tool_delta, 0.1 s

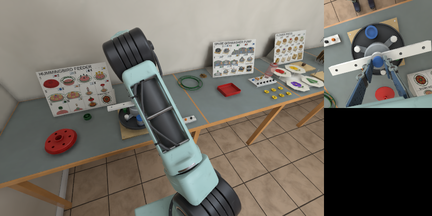R -154 533 615, 0 100 -1, -95 0 -31, 31. Base. Camera 727, 0 71 70, 100 0 0

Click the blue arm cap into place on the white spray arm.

R500500502500500500469
